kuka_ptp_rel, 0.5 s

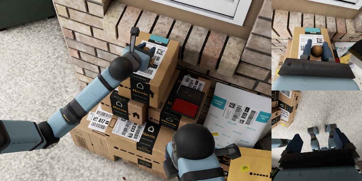R joints 98 14 -85 90 -82 97 -102, 563 19 1001, 0 0 -100, 0 -100 0, 94. L joints 24 17 5 107 161 73 29, 670 506 888, 74 56 -37, 60 -80 0, 30. Torso joints 145. Camera 395 -155 1674, 18 54 -82, 94 -35 -2

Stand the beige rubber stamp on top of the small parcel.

R: PTP_REL {A1 -0.02, A2 -0.10, A3 -0.03, A4 -0.17, A5 0.00, A6 0.02, A7 -0.07}
L: PTP_REL {A1 -0.52, A2 -0.23, A3 0.19, A4 -0.57, A5 0.02, A6 -0.71, A7 0.31}
L: GRIP(25.0)
